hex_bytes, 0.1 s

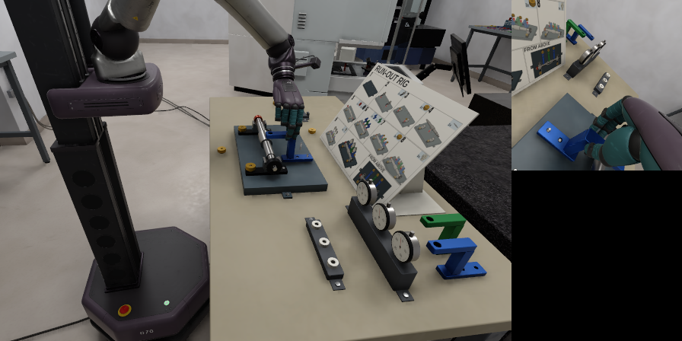R 109 349 739, -2 100 -8, 23 -8 -97, 15, tips 16 36 126, 21 67 128, 2 65 130, -10 40 66, -22 39 60. Base. Camera 1331, 2 55 84, 100 -4 0

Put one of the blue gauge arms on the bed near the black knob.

80280080F800800800FE8800800800800800800800800800800800800800800800800800800
